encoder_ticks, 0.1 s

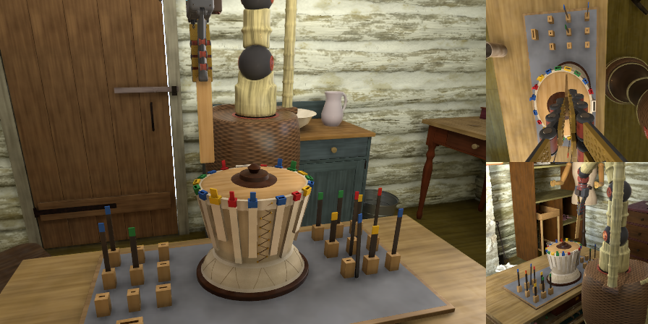R joints 45 -2 23 96 4 57 -122, 423 -364 505, 12 -4 -99, -96 26 -13, 4. Torso joints 410. Base. Camera 1141 -642 551, -84 44 -32, 47 88 0
2557,2026,2307,3136,2095,2696,663,4,410,0,0,2048

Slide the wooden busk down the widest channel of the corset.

2545,1938,2322,3226,2103,2677,670,0,410,0,0,2048
